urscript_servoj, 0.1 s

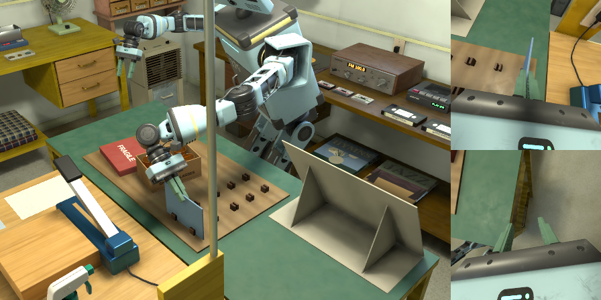R joints 84 68 -56 108 -95 70 -5, 532 -325 131, 38 33 -87, 66 -75 0, 50. L joints 112 44 -101 49 -126 101 115, 568 608 116, -25 70 -67, 94 34 0, 3. Torso joints 436. Base. Camera 874 1667 966, -33 -78 -53, -92 39 0
servoj([1.4743, 1.1842, -0.9778, 1.8906, -1.6653, 1.2196, -0.0842]) # right
rq_move(140) # right
servoj([1.9474, 0.7603, -1.7687, 0.8580, -2.2002, 1.7605, 1.9985]) # left
rq_move(248) # left
set_torso([0.436])
set_base([0.000, 0.000, 0.0000])

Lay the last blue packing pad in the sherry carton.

servoj([1.9592, 0.7620, -1.7680, 0.8621, -2.2010, 1.7703, 1.9920]) # left
rq_move(255) # left
set_base([0.000, 0.000, 0.0002])
